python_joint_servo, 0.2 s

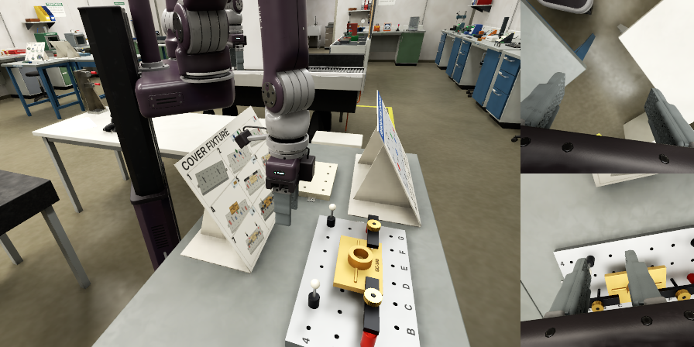R joints 79 43 12 118 0 7 -39, 125 -509 195, 0 0 -100, 64 77 0, 42. L joints 33 4 22 128 -1 26 -32, 276 331 334, -1 0 -100, -1 100 0, 94. Torso joints 930. Base. Camera -58 -899 521, 28 82 -49, 94 -34 -4
right.servo_j([1.371, 0.743, 0.214, 2.059, 0.001, 0.122, -0.678])
right.gripper.move(0.042)
left.servo_j([0.579, 0.073, 0.393, 2.234, -0.014, 0.450, -0.558])
left.gripper.move(0.094)
torso.move(0.930)
base.move(0.000, 0.000, 0.000)

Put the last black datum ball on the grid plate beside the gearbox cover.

right.servo_j([1.370, 0.719, 0.226, 2.094, 0.003, 0.107, -0.678])
left.servo_j([0.578, 0.073, 0.392, 2.234, -0.012, 0.451, -0.560])
